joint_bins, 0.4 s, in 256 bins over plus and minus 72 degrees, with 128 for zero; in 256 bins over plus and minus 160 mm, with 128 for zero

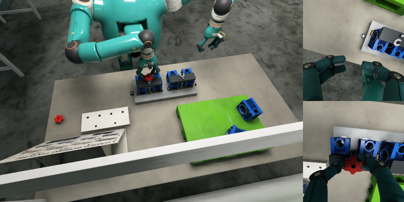R joints 96 27 -65 100 89 -98 -6, 380 44 163, 0 0 -100, -15 99 0, 33, tips 0 -27 146, 12 16 149, -12 29 147. L joints 98 113 -79 130 -71 86 -36, 304 381 221, 0 0 -100, 26 -97 0, 33, tips 0 26 129, 12 -25 131, -12 -24 130. Torso joints 472. Base. Camera 916 -20 822, -50 7 -87, 17 99 -1

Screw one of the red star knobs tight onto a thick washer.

130 128 127 128 129 129 188 25 128 152 117 128 113 118 128 108 122 128 128 128 128 128 128 128 67 128 128 128 128 128 128 128 128 128 127 128 128 128
